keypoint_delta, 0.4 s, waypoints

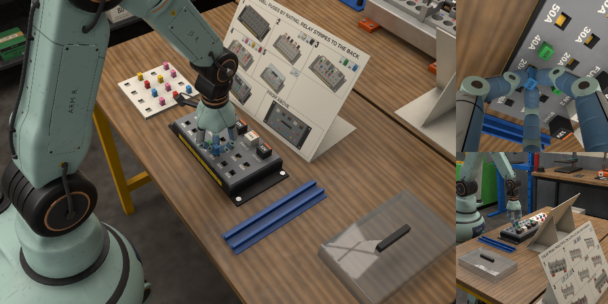R -29 781 697, 0 100 1, 82 0 58, 11, tips 0 -13 146, 12 7 146, -12 7 146. Base. Camera 861, 0 76 66, 100 0 0

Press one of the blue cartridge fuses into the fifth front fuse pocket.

R502508500507500507488500494t500507497i491495495m509495495 B499500500
